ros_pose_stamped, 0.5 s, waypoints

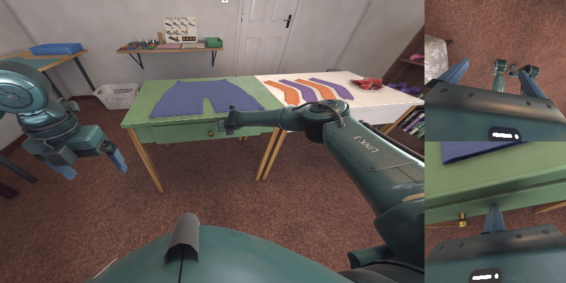R 711 -177 69, 66 -1 -75, 0 -100 1, 0. L 358 240 262, 1 0 -100, 0 -100 0, 110. Base. Head -9 43. Camera 110 -12 555, 72 -11 -68, -15 -99 0
right_pose: {position: {x: 0.7112, y: -0.1769, z: 0.0689}, orientation: {x: 0.937, y: 0.004, z: 0.350, w: 0.005}}
right_gripper: {position: 0.0000}
left_pose: {position: {x: 0.3584, y: 0.2401, z: 0.2621}, orientation: {x: -1.000, y: 0.000, z: -0.004, w: 0.002}}
left_gripper: {position: 0.1100}
base: {forward: 0.0000, left: 0.0000, turn_left: 0.000}
head: {pan: -0.149, tilt: 0.752}

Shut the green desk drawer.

right_pose: {position: {x: 0.7247, y: -0.1749, z: 0.0687}, orientation: {x: 0.933, y: 0.007, z: 0.359, w: 0.000}}
left_pose: {position: {x: 0.3589, y: 0.2402, z: 0.2617}, orientation: {x: -1.000, y: 0.000, z: -0.004, w: 0.002}}
base: {forward: -0.0003, left: 0.0000, turn_left: -0.001}
